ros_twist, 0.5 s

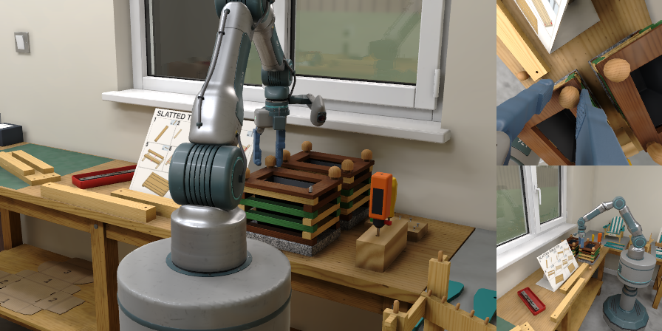R 589 -29 185, -1 0 -100, 37 -93 0, 43. Base. Camera -1107 -351 647, 94 22 -27, 23 -97 0

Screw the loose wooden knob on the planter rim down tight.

twist: {linear: {x: 0.025, y: 0.021, z: -0.001}, angular: {x: 0.02, y: 0.00, z: 1.95}}
gripper: {position: 0.043}
cmd_vel: {linear: {x: 0.000, y: 0.000}, angular: {z: 0.000}}
